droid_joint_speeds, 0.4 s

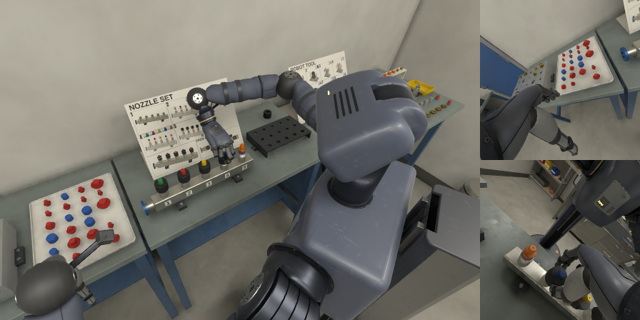R joints 98 33 -101 81 131 -103 -117, 476 -166 126, 0 -1 -100, -97 24 0, 36, tips 15 21 124, 24 71 126, 6 72 126, -10 41 66, -22 39 60. L joints 22 64 4 121 63 -93 26, 470 389 168, 0 0 -100, -100 0 0, 96, tips 15 12 123, 21 -106 124, 4 -106 125, -13 -107 122, -28 -104 102. Torso joints 646. Base. Camera 56 359 761, 39 -60 -70, -83 -56 1

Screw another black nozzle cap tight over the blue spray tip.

[0.05, 0.35, -0.04, 0.26, 0.16, 0.65, 0.92, 0.81, 0.003, 0.035, -0.010, -0.002, -0.022, -0.008, 0.000, -0.020, -0.005, 0.000, 0.000, -0.011, 0.002, 0.000, -0.007, 0.00, 0.00, 0.01, 0.00, 0.00, 0.00, 0.00, 0.00, 0.000, 0.000, 0.000, 0.000, 0.000, 0.000, 0.000, 0.000, 0.000, 0.000, 0.000, 0.000, 0.000, 0.000, 0.000, -0.001, 0.000, 0.000, 0.000]
